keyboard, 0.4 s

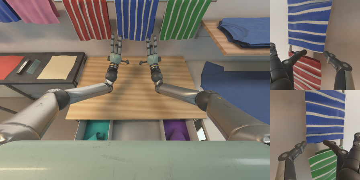R 94 431 644, -23 -43 87, -1 -89 -45, 45, tips 0 -32 145, 23 102 129, 0 31 147, -23 103 129. L -103 419 638, 23 -43 87, 0 89 45, 46, tips 0 33 145, 23 -103 129, 0 -31 147, -23 -103 129. Base. Head 0 57. Camera 1450, 0 84 54, 100 0 0

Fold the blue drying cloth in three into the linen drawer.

R> a4 f2 w34 i1 L> d4 r1 w30 i1 q1 l1 x1
